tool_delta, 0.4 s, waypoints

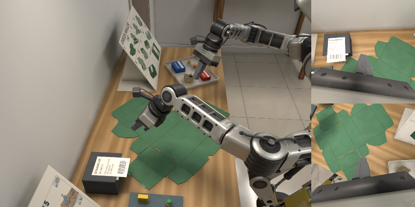R 145 664 959, -41 89 -22, -49 -1 87, 0. L -91 666 677, -61 77 18, 38 9 92, 0. Base. Camera 1688, -2 64 77, 100 3 0

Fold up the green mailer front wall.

R500500500 L517490511510500473500 B500500500
